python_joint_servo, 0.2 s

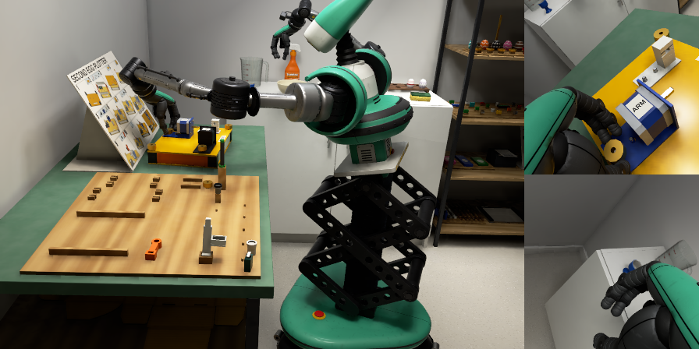R joints 133 86 -82 112 -102 96 -136, 482 -419 1052, 0 0 -100, 92 -39 0, 26, tips 15 26 124, 24 68 125, 7 67 125, -10 40 66, -22 39 59. L joints 115 51 -95 63 132 -94 -71, 570 288 913, -18 1 -98, -2 100 1, 25, tips 15 -24 124, 23 -66 125, 6 -63 124, -10 -42 56, -22 -42 51. Torso joints 139. Base. Camera -267 1544 1378, 35 -85 -38, -92 -39 3
right.servo_j([2.317, 1.501, -1.433, 1.958, -1.788, 1.683, -2.372])
right.gripper.move(0.026)
right.move_thumb(0.015, 0.026, 0.124)
right.move_index(0.024, 0.068, 0.125)
right.move_middle(0.007, 0.067, 0.125)
right.move_ring(-0.010, 0.040, 0.066)
right.move_little(-0.022, 0.039, 0.059)
left.servo_j([2.001, 0.888, -1.653, 1.092, 2.300, -1.644, -1.235])
left.gripper.move(0.025)
left.move_thumb(0.015, -0.024, 0.124)
left.move_index(0.023, -0.066, 0.125)
left.move_middle(0.006, -0.063, 0.124)
left.move_ring(-0.010, -0.042, 0.056)
left.move_little(-0.022, -0.042, 0.051)
torso.move(0.139)
base.move(0.000, 0.000, 0.000)

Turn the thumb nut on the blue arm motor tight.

right.servo_j([2.316, 1.502, -1.434, 1.957, -1.789, 1.682, -2.372])
left.servo_j([2.073, 1.099, -1.722, 1.387, 2.244, -1.310, -0.804])
left.move_thumb(0.015, -0.025, 0.124)
left.move_index(0.023, -0.066, 0.126)
left.move_middle(0.006, -0.065, 0.124)
left.move_ring(-0.010, -0.040, 0.058)
left.move_little(-0.021, -0.041, 0.052)
